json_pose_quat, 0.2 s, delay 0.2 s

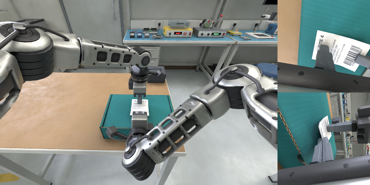R 429 -6 102, 94 -3 -35, 35 -1 94, 0. L 514 -5 97, 0 0 -100, -100 2 0, 0. Base. Head 0 40. Camera 125 0 475, 77 0 -64, 0 -100 0
{"right": {"position": [0.429, -0.006, 0.102], "rotation": [0.410, 0.589, 0.573, 0.396], "gripper": 0.000}, "left": {"position": [0.514, -0.005, 0.097], "rotation": [0.001, -0.699, 0.715, 0.000], "gripper": 0.000}, "base": [0.000, 0.000, 0.000], "head": [-0.001, 0.699]}

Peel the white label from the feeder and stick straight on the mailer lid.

{"right": {"position": [0.429, -0.006, 0.103], "gripper": 0.012}, "left": {"position": [0.514, -0.005, 0.094]}, "head": [-0.004, 0.699]}
